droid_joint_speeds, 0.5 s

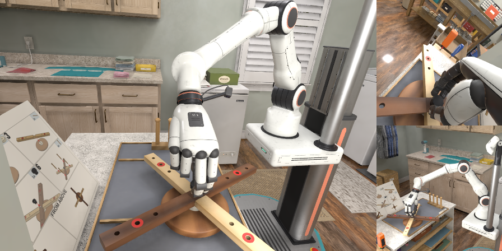R joints -30 29 88 26 59 -100, 549 431 101, 1 0 -100, 0 100 0, 22, tips 22 42 176, 34 83 178, 9 88 178, -14 61 79, -32 60 72. Torso joints 483. Camera 672 878 448, -17 -91 -39, -98 16 6

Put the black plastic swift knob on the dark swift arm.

[-0.15, -0.25, 0.38, -0.11, -0.85, 1.38, 0.95, 0.000, 0.017, -0.007, -0.002, -0.010, -0.004, -0.001, -0.010, -0.005, 0.000, 0.000, 0.000, 0.000, 0.000, 0.000, 0.000]
